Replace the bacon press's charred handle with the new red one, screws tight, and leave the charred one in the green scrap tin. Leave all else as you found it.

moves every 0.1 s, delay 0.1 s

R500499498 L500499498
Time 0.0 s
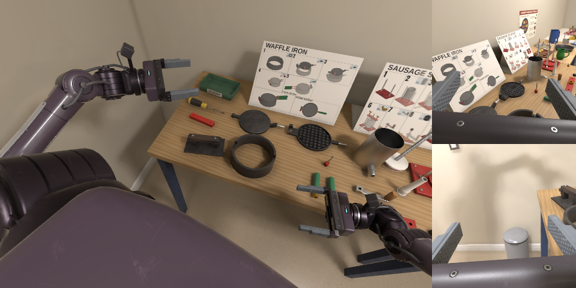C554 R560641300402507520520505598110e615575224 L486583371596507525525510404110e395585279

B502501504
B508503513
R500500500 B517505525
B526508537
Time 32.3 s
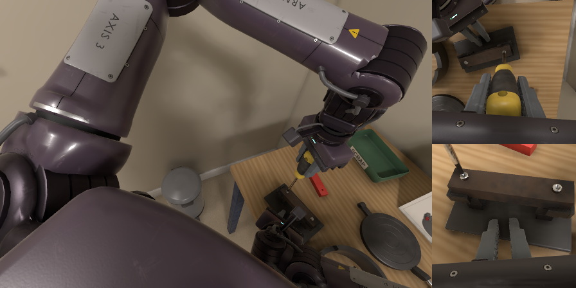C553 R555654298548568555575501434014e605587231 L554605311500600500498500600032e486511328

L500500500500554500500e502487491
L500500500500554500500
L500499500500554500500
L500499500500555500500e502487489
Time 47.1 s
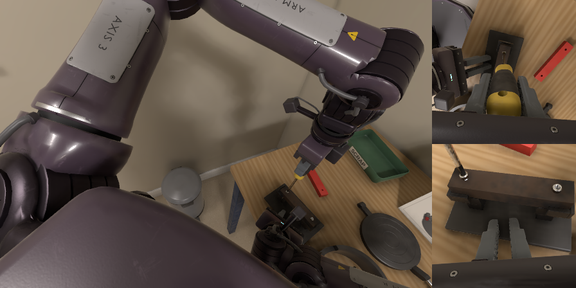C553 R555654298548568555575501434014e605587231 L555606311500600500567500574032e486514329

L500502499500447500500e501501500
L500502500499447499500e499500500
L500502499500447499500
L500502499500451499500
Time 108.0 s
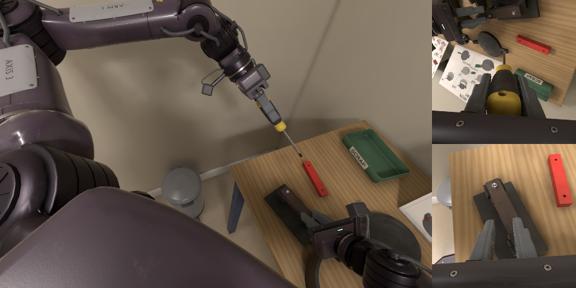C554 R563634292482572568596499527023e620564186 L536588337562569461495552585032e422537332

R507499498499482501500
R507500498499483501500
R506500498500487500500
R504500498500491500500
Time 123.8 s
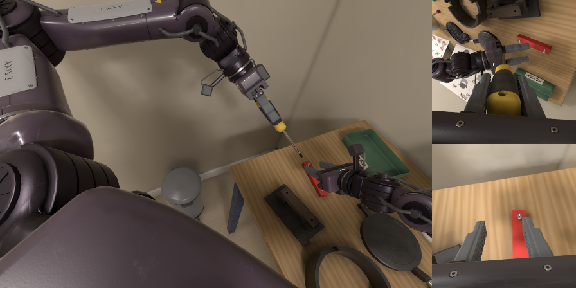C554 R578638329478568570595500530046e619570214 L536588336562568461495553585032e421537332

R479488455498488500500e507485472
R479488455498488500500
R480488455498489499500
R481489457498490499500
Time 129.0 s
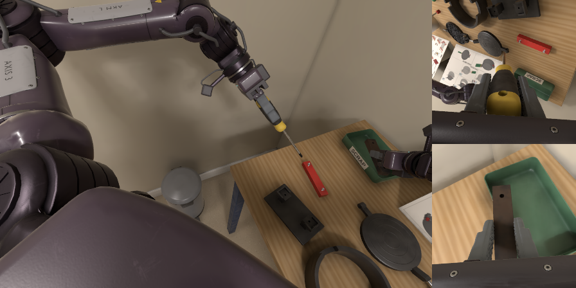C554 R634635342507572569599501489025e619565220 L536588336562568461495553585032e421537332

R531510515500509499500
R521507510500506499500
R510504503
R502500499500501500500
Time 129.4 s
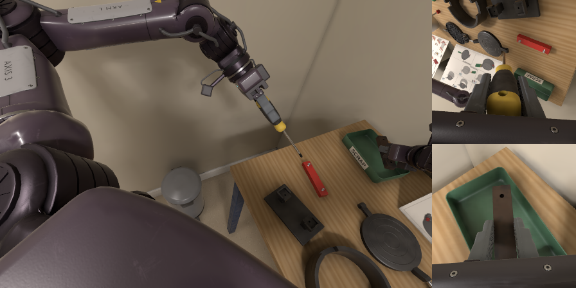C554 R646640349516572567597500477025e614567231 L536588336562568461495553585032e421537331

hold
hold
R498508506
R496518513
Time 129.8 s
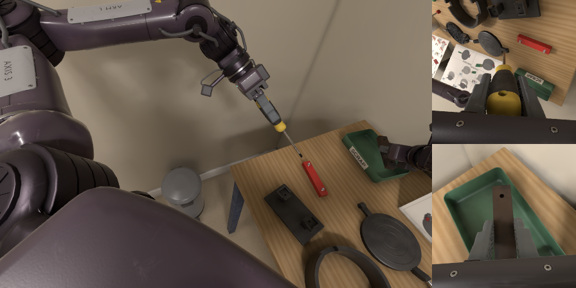C554 R647641350516572567597500477025e612568235 L536588336562568461495552585032e421537332

R495525513501500499500
R497527507501500499500
R498520501
R499511498500500500513
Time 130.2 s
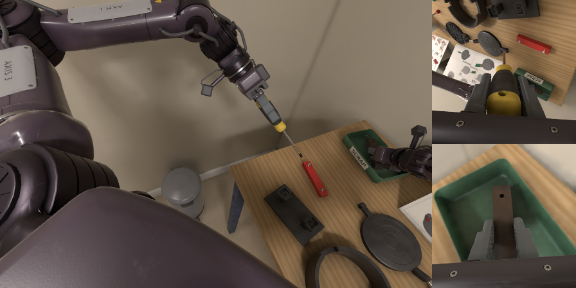C554 R645651354516572568597500477025e606572241 L536588336562568461495553585032e421537331

R499504497
R499501497
hold
hold
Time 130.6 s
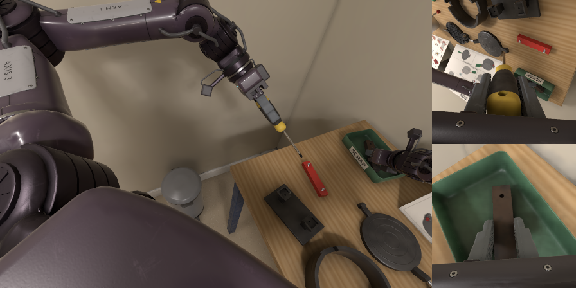C554 R646654354516572567597500477038e603574244 L536588336562568461495553585032e421537332

hold
hold
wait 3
R499498496
hold
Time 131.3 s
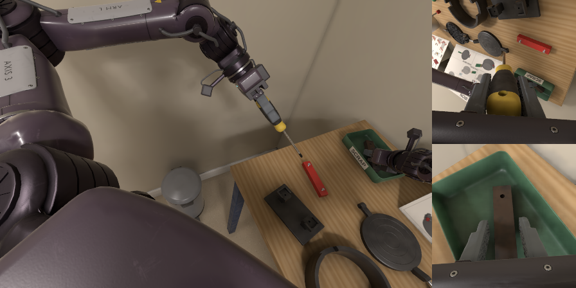C554 R646654354516572567597500477038e604574243 L536588336562568461495553585032e421537332

hold
R499499497
hold
R499498497
R499492497
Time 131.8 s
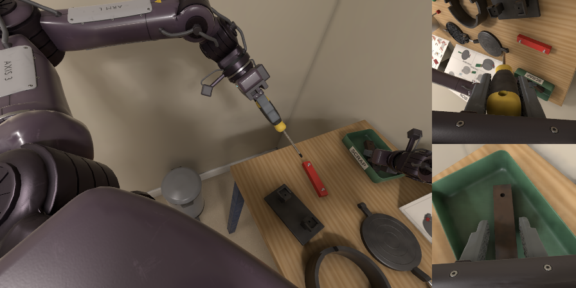C554 R645654354516572567597500477038e604574242 L536588336562568461495553585032e421537332

R499486498
R499485498
R499485498501500500508
R497480497501499500500
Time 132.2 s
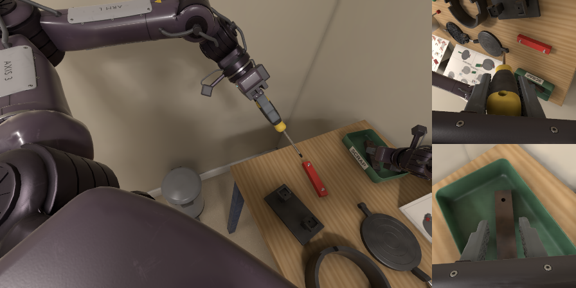C554 R645648354516572568597500477038e607571240 L536588336562568461495553585032e421537332

R491477494500498500500
R476483486500495500500
R460493479500492500500
R453501474500490500500
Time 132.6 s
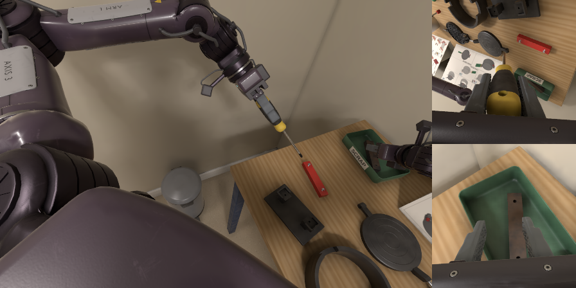C554 R638641350513572569598500482046e613568233 L536588336562568461495553585032e421537331

R451503474500489500500
R451505474500489501500
R451505475500489501500
R452505475500489500500
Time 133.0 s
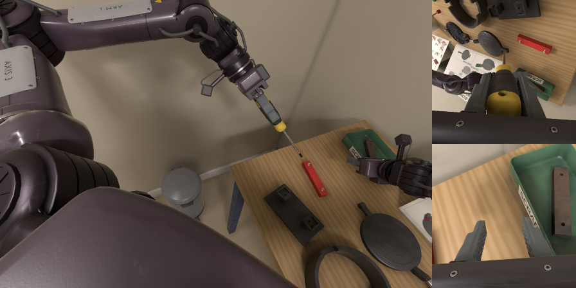C554 R617643339502572570600500498046e618569219 L536588336562568461495553585032e421537332

R451505475500489500500
R452504475500490500500
R455503476500490500500e502499490
R464503480500492501500
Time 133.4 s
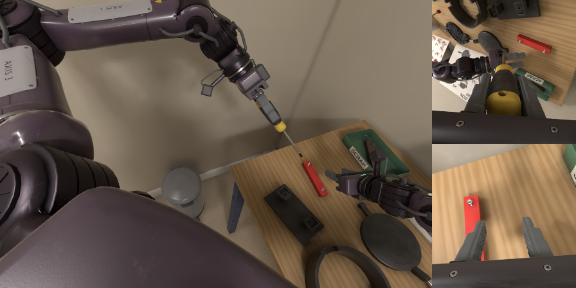C554 R594645327490572569599499515046e620569210 L536588336562568461495553585032e421537332

R475501486500494501500
R487501492
R496500497
hold
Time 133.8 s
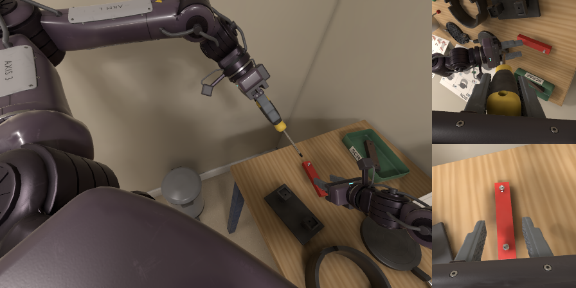C554 R587645324486572568598500521046e620569208 L536588336562568461495553585032e421537332

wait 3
R500499500
R500499501
hold
hold
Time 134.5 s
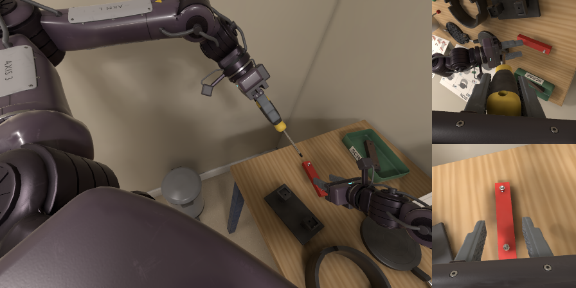C554 R587646324486572568598500521046e620569209 L536588336562568461495553585032e421537332

hold
R500506501500500500496
R499513504
R498516504
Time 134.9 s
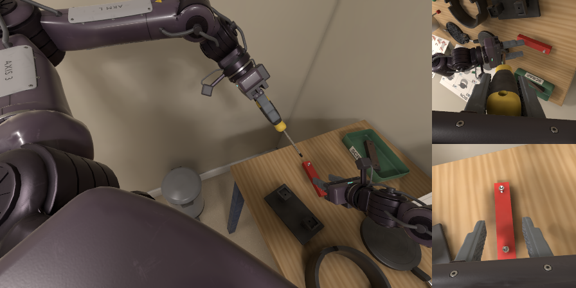C554 R587648325486572568598500521046e619571210 L536588336562568461495553585032e421537332

R499515503500499499500
R500514501
R499512500
R500507498
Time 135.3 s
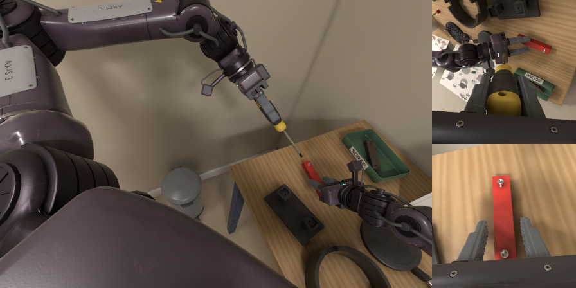C554 R586654326485572568598499522042e618573212 L536588336562568461495553585032e421537332

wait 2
R499499499500500500460
R500499499500500500460
R500499499500500500460
hold
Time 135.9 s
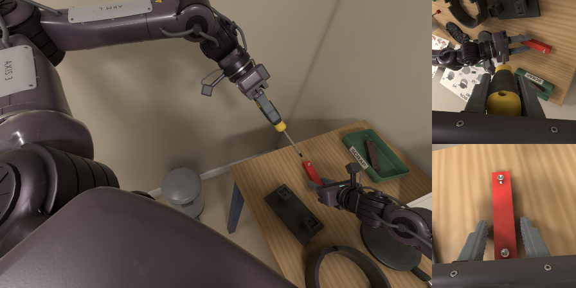C554 R586656326485572568598499522042e618574213 L536588336562568461495553585032e421537332

R500499499500500500464
hold
hold
hold
hold
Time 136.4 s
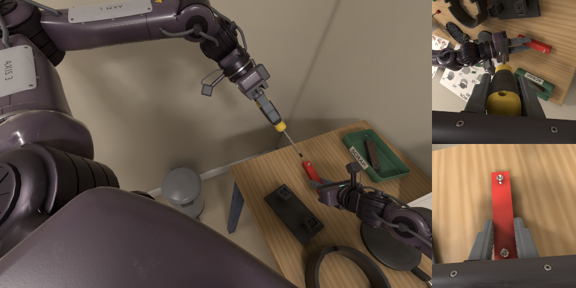C554 R586655326485572568598499522025e618574213 L536588336562568461495553585032e421537332

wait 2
R499493499
R499485498
R498478496
R496473493501498499500
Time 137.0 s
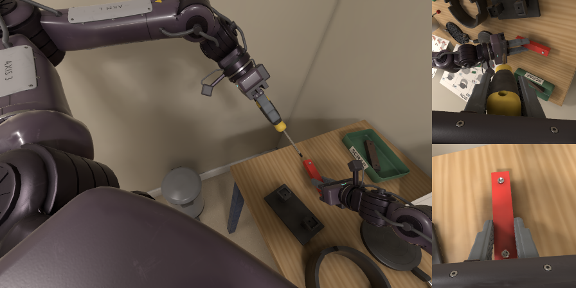C554 R586652326486572567598499521025e618573212 L536588336562568461495553585032e421537332

R489467485501494497500
R481465475501491496500
R475470466501488494500
R471480460501486493500
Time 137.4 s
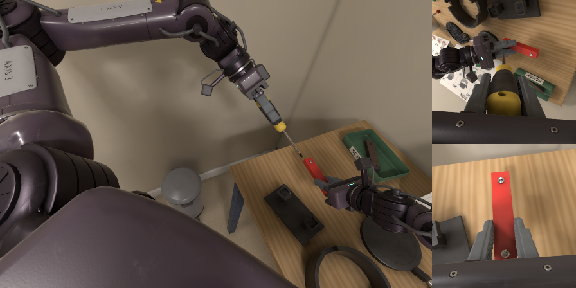C554 R579636316482572567594493534025e621565202 L536588336562568461495553585032e421537332

R469490458501485492500
R470497459501485492500e501491480
R475500467501488494500
R482500477501491497500
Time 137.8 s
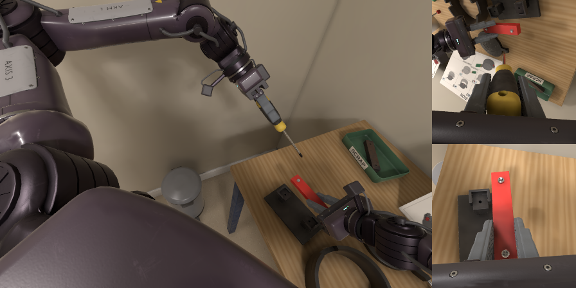C554 R568634301477574564585483551025e622562195 L536588336562568461495553585032e421537332

R490500487500495499500
hold
L500499499
hold
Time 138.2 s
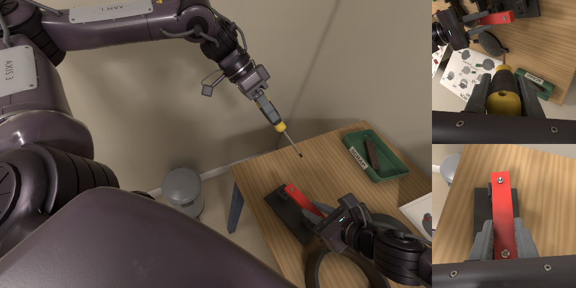C554 R564634296475574562581481555025e622562191 L536588337562568461495553585032e421537332

hold
R499505500
R498511502
R498513502
R498512501
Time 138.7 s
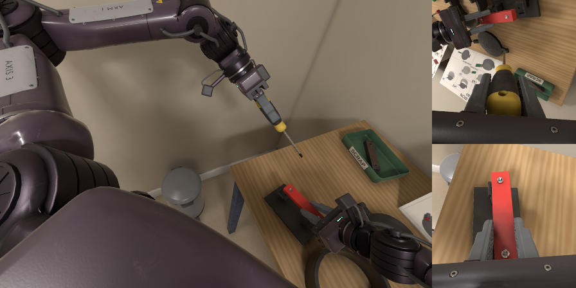C554 R564637297475574563581481555025e622563193 L536588337562568461495553585032e421537332

R499509500
R500507499
R499505499
R499504499
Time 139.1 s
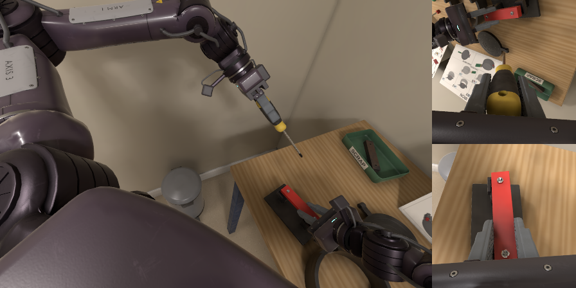C554 R563641298475574562581481555025e621565194 L536588336562568461495553585032e421537332

R499502500
R499500501
R499501501502500501500
R499502499504500502500
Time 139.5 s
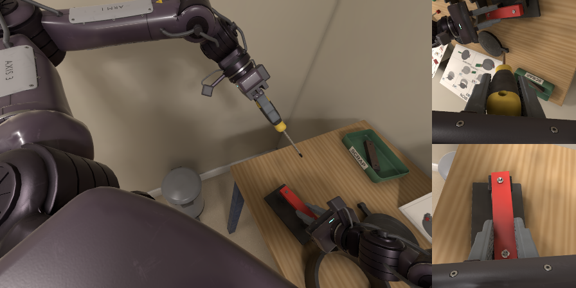C554 R563643298475574563581481555025e621566195 L536588337562568461495553585032e421537332

R498501498
R498500497501500501500
R498500497497500505500
R499501498494500509500
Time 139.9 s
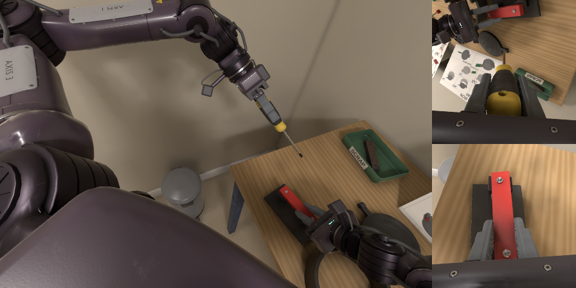C554 R563643298473571565582481555025e621567193 L536588337562568461495553585032e421537332

R500502499493500511500
R501503500494500509500
R501502500496500505500
R501501500
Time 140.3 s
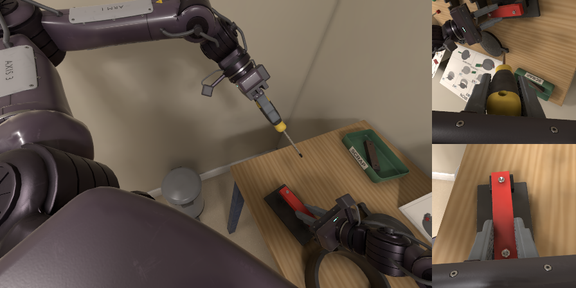C554 R563644298463572558583498555025e621566195 L536588336562568461495553585032e421537332

hold
hold
R501500500500500500517
hold
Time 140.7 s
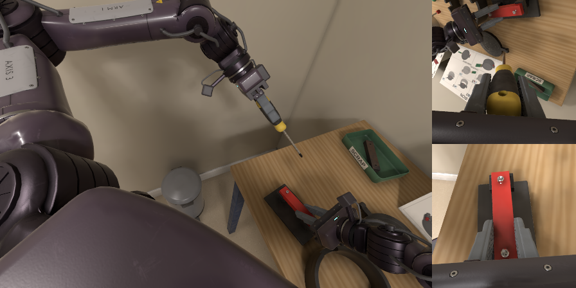C554 R563645298462572557583500555025e621566195 L536588337562568461495553585032e421537333

hold
hold
hold
hold
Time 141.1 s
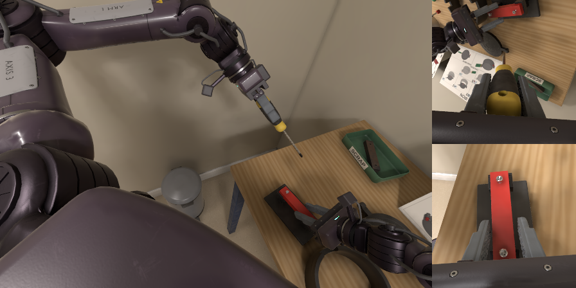C554 R563645298462572557583500555042e621566195 L536588337562568461495553585032e421537332

R499492497 L501500496501500502500
R500480496 L504503492503500505500
R501473496501503500471 L508506486506500509500
R500474494501508500500 L512508482508500513500e529481510
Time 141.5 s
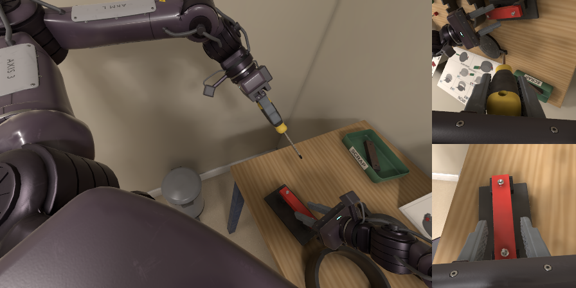C554 R563639298462572558584500555042e622563192 L538590335558572464492550586032e426535334

R497481493501512500500 L514509479509500515500e537477510
R494492495500516500500 L514510479510500515500e542478509
R491499497500518500500 L513510480510500515500e546480507
R490502497501519500500 L513509480510500515500e551478503
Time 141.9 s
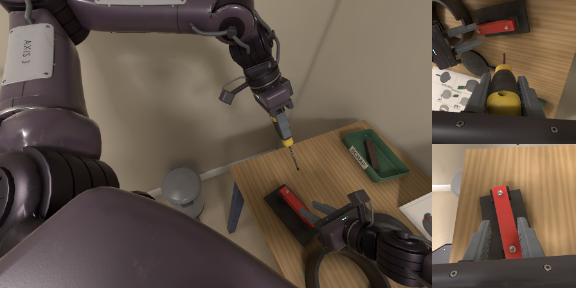C554 R561633296475572565593500537019e621564191 L544594326540588475483534592032e443525338

R491502497501519499500 L512509480509500515500e553479499
R491501496501519499500 L512508480509500515500e557480494
R491501496501518500500 L513508480510500515500
R492502495501518500500e496514518 L512508480510500515500
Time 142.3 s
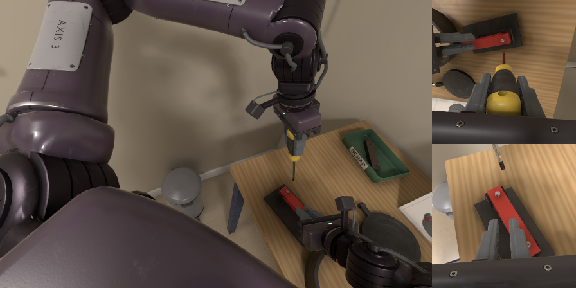C554 R558634295495571570600499509013e620570194 L550598318518598488477516596032e467516335

R491501496501519500500e495517522 L510507482508500513500
R491501496501519499500 L507504487506500509500e538489482
R490502496501519499500 L504502493503494505500e524489485
R490501496501519499500 L500500497501484502500e511494492
